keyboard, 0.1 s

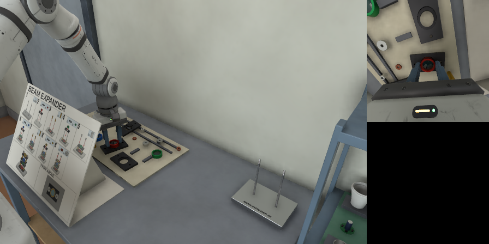R -265 592 868, 0 100 0, -82 0 -57, 38. Base. Camera 629, 0 51 86, 100 0 0

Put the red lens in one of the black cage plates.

> f2 x38
